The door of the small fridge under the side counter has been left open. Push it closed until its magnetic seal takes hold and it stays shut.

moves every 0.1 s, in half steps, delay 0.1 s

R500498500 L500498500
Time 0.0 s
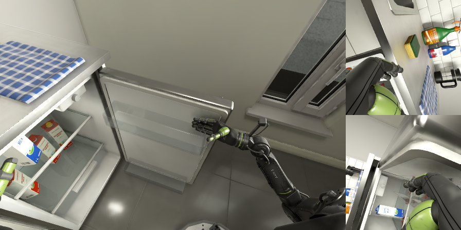C549 R537620341405482476472528592096t515488623i521606624m504606625r487607622l472604602e634664284 L425575276469489594588459524096t515512623i521394624m504394625r487393622l472396602e458641212

R499490497503498499500
R498476492506494497500
R498454483513490494500
R498434476519486490500
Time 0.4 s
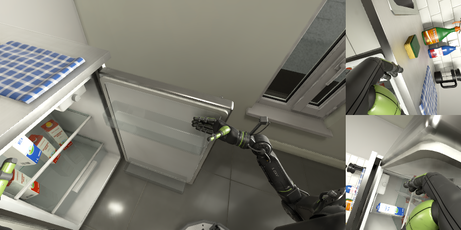C549 R536615339405486471469524592096t515488623i521606624m504606625r487607622l472604602e635662289 L425575276469489594588459524096t515512623i521394624m504394625r487393622l472396602e458641212

R500426472524484486500
R505426475528484484500
R512430488529486482500
R516432500527486481500e514434587
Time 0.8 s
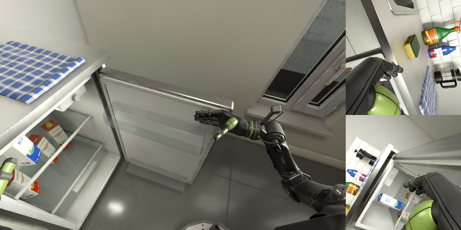C549 R538600334409504460460510591096t515488623i521606624m504606625r487607622l472604602e638652307 L425575276469489594588460524096t515512623i521394624m504394625r487393622l472396602e458641212

R524436519525484480500e516426583
R531440534524484479500
R541448552523486476500
R547458567523486476500
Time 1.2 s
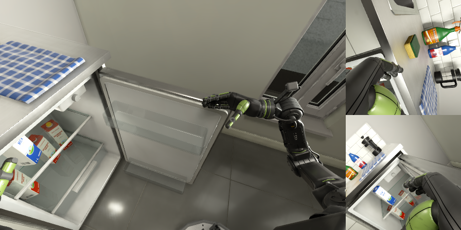C549 R544589340416527452450501587096t515488623i521606624m504606625r487607622l472604602e642635323 L425575276469489594588460524096t515512623i521394624m504394625r487393622l472396602e458641212

R551472579521484475500
R556490586520484474500
R555510588517484475500
R549528587516484477500e487468522
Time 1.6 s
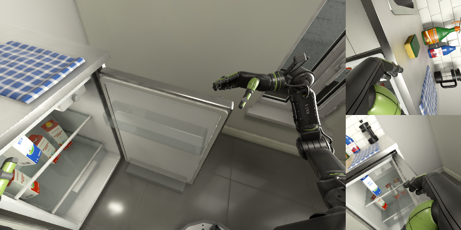C549 R556588358430548447439499579096t515488623i521606624m504606625r487607622l472604602e644621331 L425575277469489594588460524096t515512623i521394624m504394625r487393622l472396602e458641212

R538548582513484478500
R527568573511482477500
R515578562511482477500
R507578548509482480500
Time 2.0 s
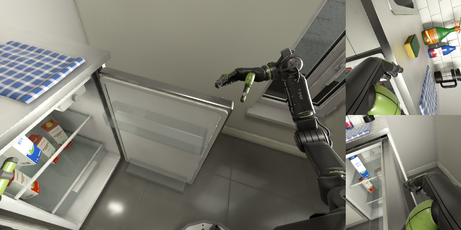C549 R563602374447563443429503570096t515488623i521606624m504606625r487607622l472604602e639618335 L425575277469489594588460525096t515512623i521394624m504394625r487393622l472396602e458641212

R504564533507486483500
R503544518506490490500
R502524508504494493500
hold
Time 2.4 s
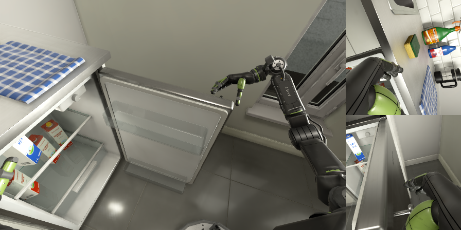C549 R564613379458569442423507564096t515488623i521606624m504606625r487607622l472604602e635617337 L425575277469489594588460525096t515512623i521394624m504394625r487393622l472396602e458641212

hold
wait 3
R500496496
hold
hold
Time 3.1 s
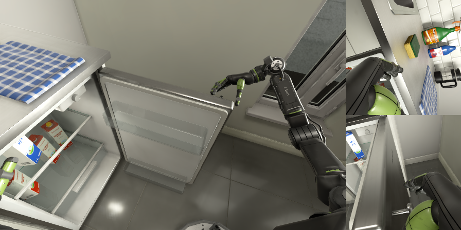C549 R564613379458570442423507564096t515488623i521606624m504606625r487607622l472604602e635617337 L425575277469489594588460524096t515512623i521394624m504394625r487393622l472396602e458641212

R500496496
R497498485503498499500
R491500472503494499500
R485500459503490499500
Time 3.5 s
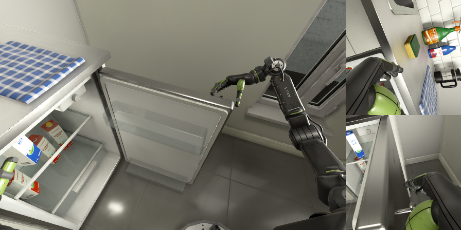C549 R563613376460571442422507562096t515488623i521606624m504606625r487607622l472604602e636618336 L425575277469489594588460524096t515512623i521394624m504394625r487393622l472396602e458641212

R481500449505490499500
R475504439508488498500
R468506428508486498500
R455508414508482498500e491524492
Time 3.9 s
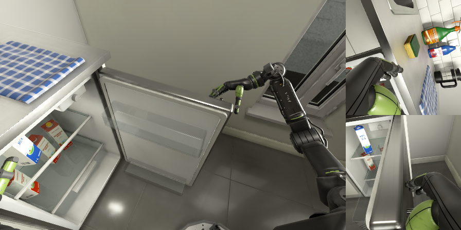C549 R558614364466574443417505556096t515488623i520607624m504606625r487607622l472604602e638621334 L425575277469489594588460524096t515512623i521394624m504394625r487393622l472396602e458641212

R447508409510480499500
R439510406512480500500
R435510409512482500500i501499500
R430508413511484502500
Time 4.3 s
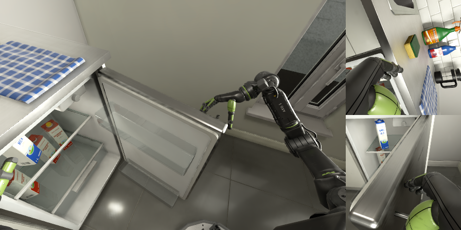C549 R546617344474579445410501544096t515488623i521605624m504606625r487607622l472604602e633626333 L425575277469489594588460525096t515512623i521394624m504394625r487393622l472396602e458641212

R428508417510484503500i502500500
R424510421509486505500
R419510425509488508500e432526502
R416510430509488508500
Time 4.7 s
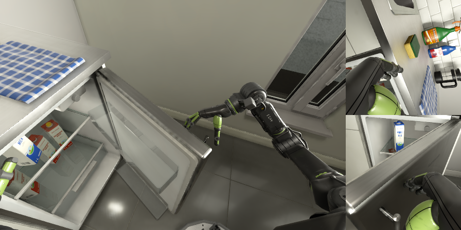C549 R532619329477582448407496536096t515488623i522605624m504606625r487607622l472604602e625629334 L425575277469489594588460525096t515512623i521394624m504394625r487393622l472396602e458641212

R413510435509490508500i500501500
R410510440511492509500
R408510444510492511500
R406510450510492511500i500501499e419514485
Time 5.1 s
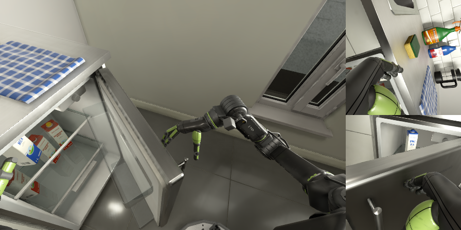C549 R510622314475585453405487527096t515488623i522605624m504606625r487607622l472604602e604633334 L425575277469489594588459525096t515512623i521394624m504394625r487393622l472396602e458640212

R406510455510494511500e417512479
R403510460509496512500e421508477
R400510465509498512500i500501500e425506475
R400510469509500512500i499500500e433490484
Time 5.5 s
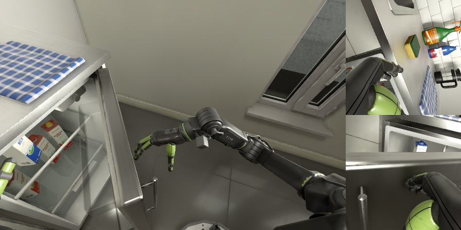C549 R488624305470585458405477522096t515488623i521604624m504606625r487607622l472604602e587635329 L425575276469489594588459525096t515512623i521394624m504394625r487393622l472396602e458641212

R400508474511500513500i499499500e444468500
R398508480512502516500i500501500e451454509
R399508487512502516500e449446507
R397508493510504515500i500504499e446444501
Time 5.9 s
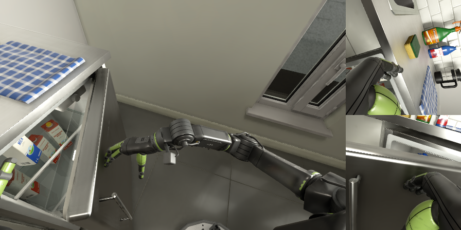C549 R465627300462585465408467520096t515488623i521604625m504606625r487607622l472604602e574626330 L425575276469489594588459525096t515512623i521394624m504394625r487393622l472396602e458641212

R397506498509506517500e443442495
R400506504511506518500e441456482
R406506510511508518500e439474466
R417506512508508514500e444474465
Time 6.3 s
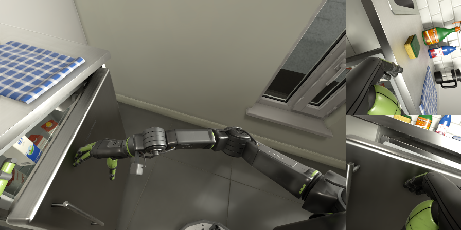C549 R442629300451583473413455520096t515488623i521605624m504606625r487607622l472604602e561616326 L425575276469489594588459525096t515512623i521394624m504394625r487393622l472396602e458640212

R430504513506506513500e450466471
R444504513506506513500e457466475
R451502513506508510500e463472472
R461500512505506507500e468476472
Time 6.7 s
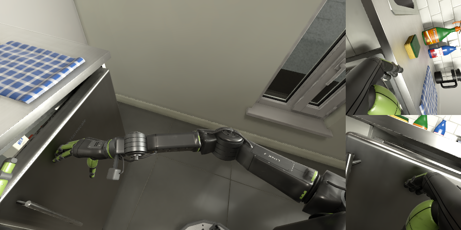C549 R429630302444580478417448521096t515488623i521606624m504606625r488607622l472604602e554610321 L425575276469489594588459524096t515512623i521394624m504394625r487393622l472396602e458640212

R466498510505506507500e469478473
R472498509503506506500e474482473
R474500508503504506500e475486472
R477498507503504506500
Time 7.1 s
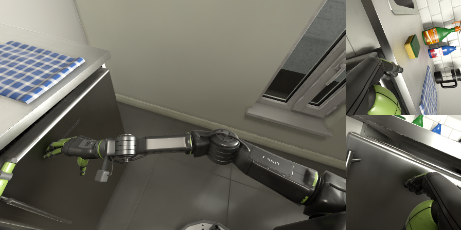C549 R421631304439577483421443522096t515488623i521606624m504606625r488607622l472604602e546605314 L425575276469489594588459524096t515512623i521394624m504394625r487393622l472396602e458640212

R481498505503504506500
R492498502
hold
hold
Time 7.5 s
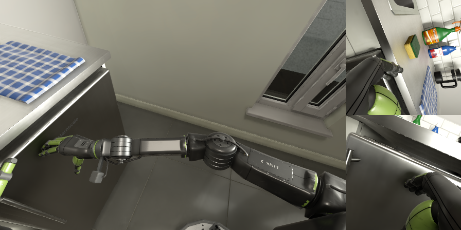C549 R418631305437576485423440523096t515488623i521606624m504606625r488605622l472604602e544605311 L425575276469489594588459524096t515512623i521394624m504394625r487393622l472396602e458640212

hold
Rr499502500
R505498499r499502499
R518500492r499503499
R535500488501498498500e530524532
R559498481r501500500e549528552
